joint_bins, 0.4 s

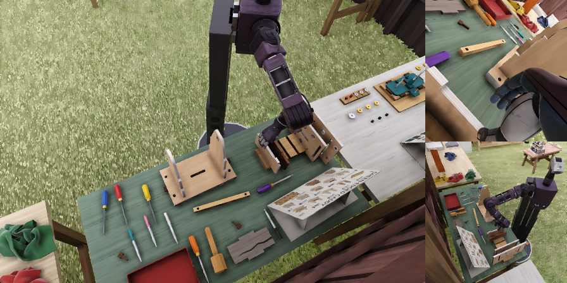R joints 70 65 -137 121 60 -76 -150, 171 -342 152, 0 0 -100, -75 -66 0, 36, tips 13 15 104, 18 64 106, 3 64 105, -11 64 102, -23 66 92. Torso joints 911. Base. Camera -47 -1012 1300, -4 49 -87, 99 11 1

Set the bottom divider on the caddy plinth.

102 108 134 89 127 153 122 114 128 128 128 128 128 128 128 128 128 128 128 128 128 128 128 128 128 128 128
